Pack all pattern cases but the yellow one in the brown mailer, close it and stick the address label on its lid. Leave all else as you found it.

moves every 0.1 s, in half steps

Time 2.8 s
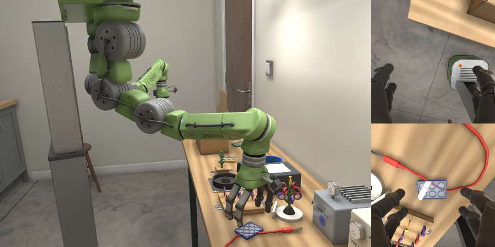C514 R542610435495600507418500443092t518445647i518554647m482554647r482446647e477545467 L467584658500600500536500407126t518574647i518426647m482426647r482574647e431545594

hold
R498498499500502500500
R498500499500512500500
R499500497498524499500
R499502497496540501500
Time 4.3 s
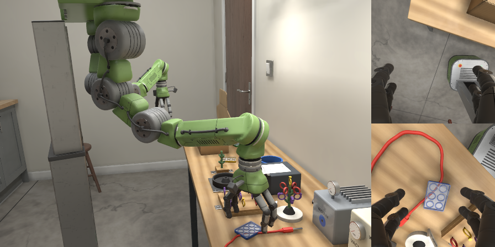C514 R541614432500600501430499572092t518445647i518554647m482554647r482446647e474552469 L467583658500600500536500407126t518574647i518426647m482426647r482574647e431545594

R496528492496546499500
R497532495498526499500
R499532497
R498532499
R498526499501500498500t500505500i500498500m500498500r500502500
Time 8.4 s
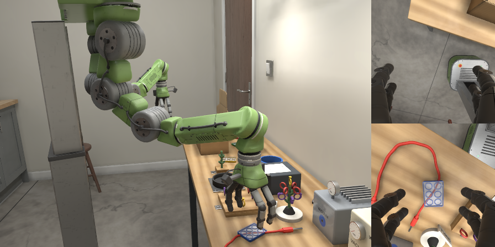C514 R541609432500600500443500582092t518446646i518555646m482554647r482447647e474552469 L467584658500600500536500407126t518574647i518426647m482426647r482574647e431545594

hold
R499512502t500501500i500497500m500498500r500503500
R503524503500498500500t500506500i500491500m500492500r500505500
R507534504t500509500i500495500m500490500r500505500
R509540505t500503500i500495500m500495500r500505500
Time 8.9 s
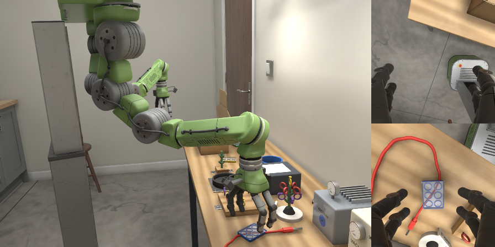C514 R542614433500600500443500582081t518452646i518549646m482548647r482451646e474553469 L466584658500600500536500407126t518574647i518426647m482426647r482574647e431545594

R503538503i500495500m500496500r500505500
R501530503t500499500m500498500r500504500
R499524502t500502500
R497520501t500504500i500499500
R498512499t500503500i500495500m500495500r500506500
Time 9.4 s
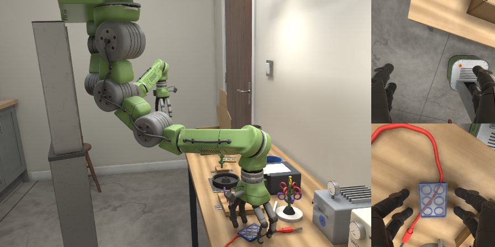C514 R543622433500600500443500582074t518454646i518544646m482544647r482455646e475556469 L467584658500600500536500407126t518574647i518426647m482426647r482574647e431545594

Ri500500501m500499500r500501500
Rt500501500i500501500
Rt500503500i500497500m500497500r500503500
Rt500508500i500491500m500492500r500509500
Rt500512500i500488500m500488500r500512500
Rt500512500i500488500m500488500r500512500
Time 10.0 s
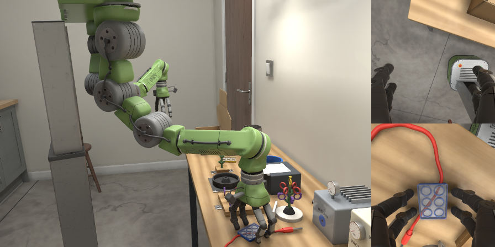C514 R543623433500600500443500582057t518463646i518536647m482537647r482465647e475556469 L467584658500600500536500407126t518574647i518426647m482426647r482574647e431545594

Ri500493500r500502500
Ri500494499m500494499r500506499
Rt500506498i500488497m500489497r500512497
Rt500511497i500482495m500483496r500518495
Rm500484496r500517496
Ri500484496
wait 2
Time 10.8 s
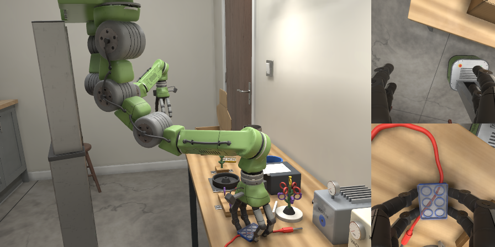C514 R543623433500600500443500582045t518469646i518530646m482531646r482470646e475556469 L467584658500600500536500407126t518574647i518426647m482426647r482574647e431545594

R498482499 L484500510
R499462502498500499500 L468500523
R503444516497500503500 L448500540
R506434533496500507500 L433500552
R511432558493500510500 L428500555
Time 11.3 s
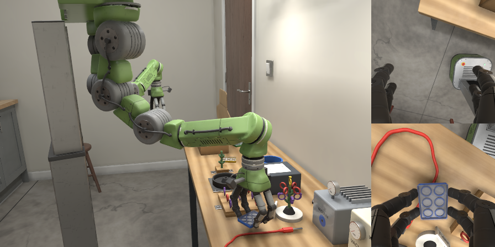C514 R544612437498600498443501582045t518469646i518530646m482531646r482470646e475553470 L456584666500600500536500407126t518574647i518426647m482426647r482574647e429544599

R513440578491500514500 L434502550
R509454591491500516500 L449500541
R503466597491500516500 L466500527
R494476599491500514500 L482498511
R486484598494500511500
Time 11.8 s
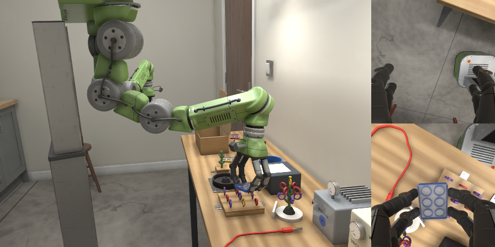C514 R545600461485598488442501582045t518469646i518530646m482531646r482470646e478547477 L445584676500600499536499407126t518574647i518426647m482426647r482574647e427543604

R474492597498500508500
R466498596498500506500
R460500594501500503500
R454502593504500499500e462498513
R447502588506500495500e453498508
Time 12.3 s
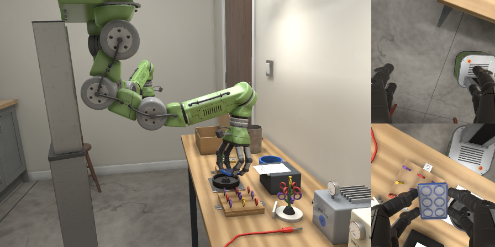C514 R536599488482597486442501582045t518469646i518530646m482531646r482470646e471546482 L445584676500600500536500407126t518574647i518426647m482426647r482574647e427543604

R441500586506500494500e451504503
R437498581509500492500
R436494578509502490500
R432492575509502490500
R429490574509500490500
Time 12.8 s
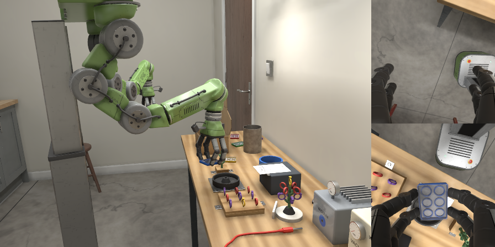C514 R519598510491599492443502582045t518469646i518530646m482531646r482470646e457549481 L444584676500600500536500407126t518574647i518426647m482426647r482574647e427543604

R425488571509500490500
R422488568509500492500
R420488567508500494500
R421488563508500494500
R428490557
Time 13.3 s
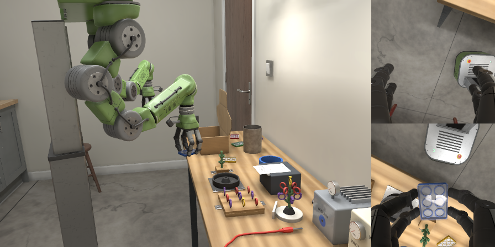C514 R498595530500600498443502582045t518469646i518530646m482531646r482470646e450553474 L445584676500600500536500407126t518574647i518426647m482426647r482574647e427543604

R436494549504500499500
R453496536
R470496522
R484498510
hold
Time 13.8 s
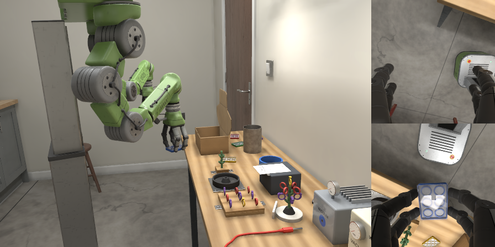C514 R487594538500600499443501582045t518469646i518530646m482531646r482470646e452554474 L445584676500600500536500407126t518574647i518426647m482426647r482574647e427543604

hold
hold
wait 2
L499496497
L497496495
hold
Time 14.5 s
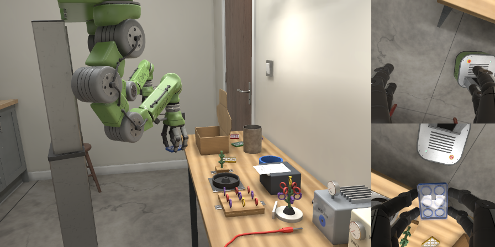C514 R487594539500600499443500582045t518469646i518530646m482531646r482470646e452554474 L444584676500600500536500407126t518574647i518426647m482426647r482574647e427543604

hold
hold
B502502498
B509507494
R501500498 B519514487
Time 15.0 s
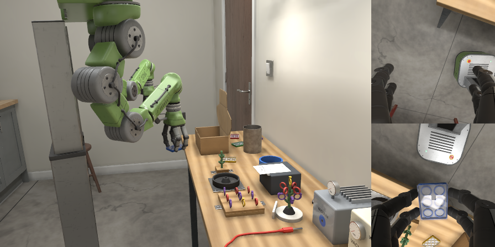C514 R488594539500600500444500583045t518469646i518530646m482531646r482470646e452554476 L447583677500600500535500406126t518574647i518426647m482426647r482574647e428543606

B530520481
B538526475
L510506509 B545531471
B549534467
B552535465
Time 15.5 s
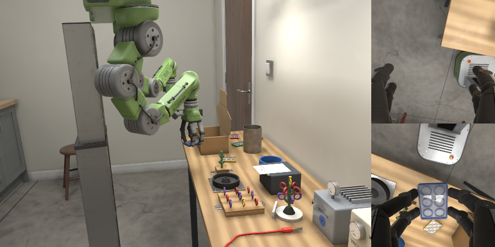C514 R508594556500600499453501588045t518469646i518530646m482531646r482470646e463554494 L482584697500600500525500403126t518574647i518426647m482426647r482574647e452543625

B553535465
B551534467
B547532469
B541529472
B534524477
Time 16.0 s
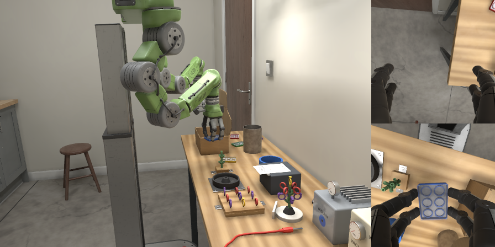C514 R530594570499600499464501593045t518469646i518530646m482531646r482470646e479554514 L521584713499600500513500401126t518574647i518426647m482426647r482574647e484543646

B525517483
B515511489
B506504496
hold
hold
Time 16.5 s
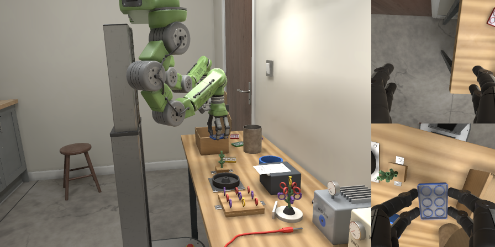C514 R534594572500600499466500594045t518469646i518530646m482531646r482470646e483554519 L529583715500600500511500401126t518574647i518426647m482426647r482574647e494543651

hold
hold
hold
hold
hold
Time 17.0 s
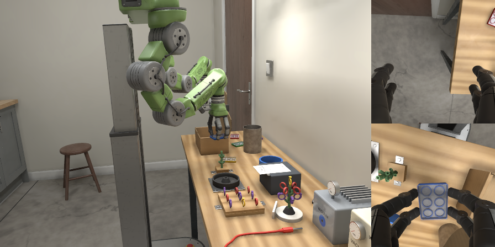C514 R535594572500600499466501594045t518469646i518530646m482531646r482470646e484554519 L530584716500600500511500401126t518574647i518426647m482426647r482574647e494543651

hold
R496498499
R494498513
R491498529500502500500e510494509
R486498546500504500500 L500500500
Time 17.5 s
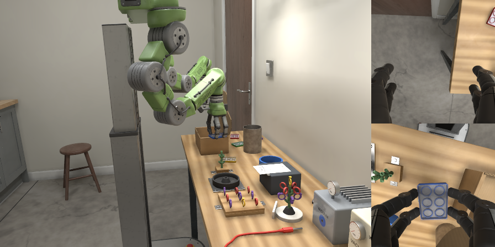C514 R534594577500600499467501595045t518469646i518530646m482531646r482470646e485554521 L529584716500600500511500401126t518574647i518426647m482426647r482574647e494543651

R481498561501506498500
R479498575503508497500
R476496585503510497500
R476498589503512499500
R480500590503514499500
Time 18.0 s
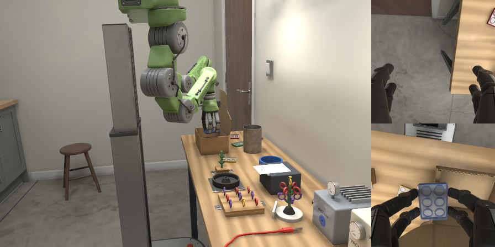C514 R528594599502600499476501597045t518469646i518530646m482531646r482470646e493555532 L530584716500600500511500401126t518574647i518426647m482426647r482574647e494543651

R484498589503516499500
R485494588502516501500
R486492577503514503500
R488494563503510503500
R495502542501508503500
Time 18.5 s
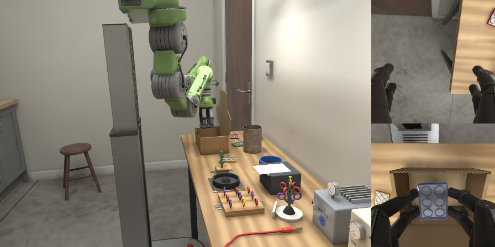C514 R524593620501600499488501599045t518469646i518530646m482531646r482470646e498554551 L530584716500600500511500401126t518574647i518426647m482426647r482574647e494543651

R499508523
R500508506
R500502500
hold
hold
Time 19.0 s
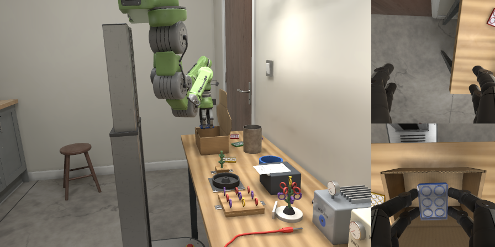C514 R525594623500600500490500599045t518469646i518530646m482531646r482470646e499555554 L530584716500600500511500401126t518574647i518426647m482426647r482574647e494543651

R509508499502502501500
R521520500
R523538499
R519552500
R509562499503502499500
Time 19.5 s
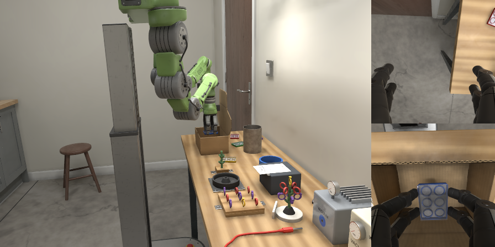C514 R530604623500600500491500600045t518469646i518530646m482531646r482470646e500558554 L530584716500600500511500401126t518574647i518426647m482426647r482574647e494543651

R501566498
R497564497
R497554497
R499540497
R499528497
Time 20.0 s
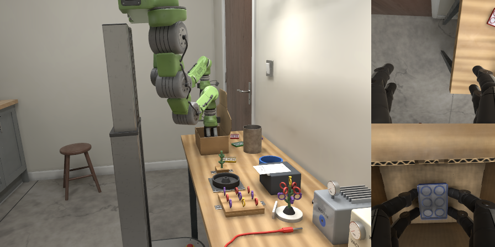C514 R530619623500600501491499600045t518469646i518530646m482531646r482470646e500563552 L530584716500600500511500401126t518574647i518426647m482426647r482574647e494543651

R498520499
R499516497500500500500t500508498i500488498m500489498r500512497
R499508497t500503499i500496499m500496499r500504499
Rt500499500i500501500m500501500r500499500
Rt500499500i500501500m500501500r500499500
Rt500498500i500501500m500501500r500498500
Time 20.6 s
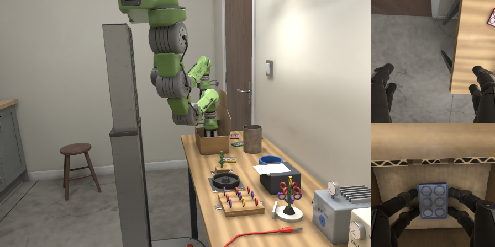C514 R530622623500600501491499600049t518468646i518533646m482533646r482468646e500563551 L530584716500600500511500401126t518574647i518426647m482426647r482574647e494543651

Rt500498500i500502500m500502500r500498500
Rt500494500i500506500m500506500r500493500
Rr500492500
Rr500492500
Rr500494500
R498496499
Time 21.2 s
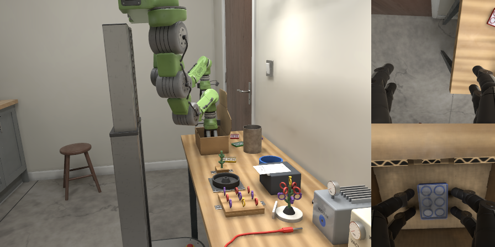C514 R530622623500600501491499600060t518462646i518538646m482539646r482460646e500563551 L530584716500600500511500401126t518574647i518426647m482426647r482574647e494543651

R498482499r500498500
R499462497r500502500
R499436497
R497418495t500496500i500504500m500503500r500500501
R492410479497498501500t500494500i500506500m500505500r500497500
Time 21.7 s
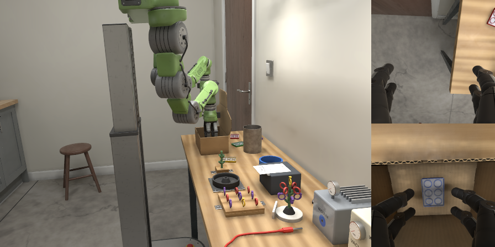C514 R530610623500600501491499600062t518461646i518539646m482539646r482459646e500561552 L530584716500600500511500401126t518574647i518426647m482426647r482574647e494543651

R487412456497496501500
R487432429496492501500
R491456407495486503500r500499500
R501472396492484504500
R511482392492484504500
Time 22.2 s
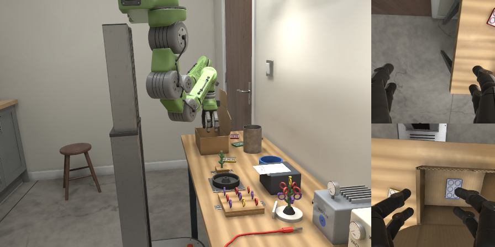C514 R528593603499600498482501598072t518456646i518544646m482543646r482456646e496556539 L530584716500600500511500401126t518574647i518426647m482426647r482574647e494543651

R521488393493484502500
R530490396493482502500
R540490399493482502500
R546492401495484503500
R551494403495484503500
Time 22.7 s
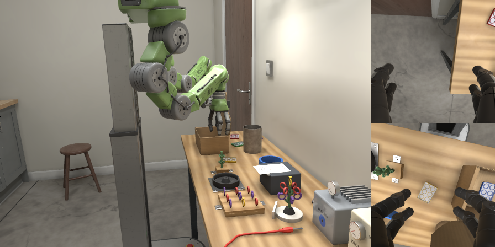C514 R538590576497600495467504594072t518456646i518544646m482543646r482456646e489550525 L530584716500600500511500401126t518574647i518426647m482426647r482574647e494543651

R555496404496484501500
R559496405496484501500
R561496406497484501500
R560498408498484499500
R560500408499484497500
